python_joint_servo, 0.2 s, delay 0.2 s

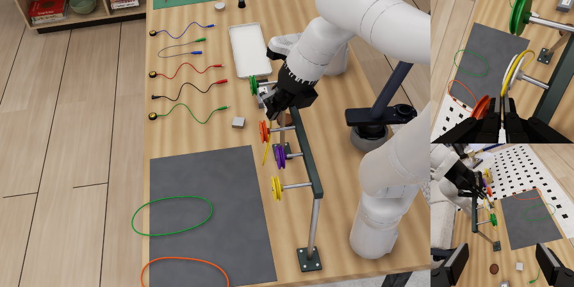R joints 0 7 -3 86 -48 92 79, 391 -85 1301, -11 74 -66, 97 -5 -23, 85. L joints 90 -26 24 124 30 67 -14, 280 181 1149, 37 -12 -92, -83 -48 -27, 2. Camera 318 843 1836, 10 -64 -76, -99 -3 -11
right.servo_j([-0.002, 0.127, -0.048, 1.506, -0.840, 1.608, 1.380])
right.gripper.move(0.085)
left.servo_j([1.579, -0.454, 0.420, 2.162, 0.526, 1.172, -0.242])
left.gripper.move(0.002)

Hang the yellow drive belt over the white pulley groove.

left.servo_j([1.575, -0.452, 0.422, 2.181, 0.530, 1.151, -0.248])
left.gripper.move(0.000)
